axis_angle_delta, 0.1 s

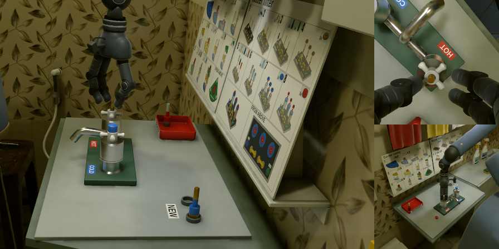R 495 71 157, -1 0 -100, -86 50 1, 36, tips 0 -30 176, 15 29 178, -15 28 178. Camera 816 -1072 510, -9 94 -33, 99 13 10

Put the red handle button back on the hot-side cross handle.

position: -1.0 1.6 2.2; rotation: 0.01 0.01 -1.00 6.0; gripper: 3.5; thumb: 0.0 0.2 0.0; index: 0.0 -0.1 0.0; middle: 0.0 -0.2 -0.1
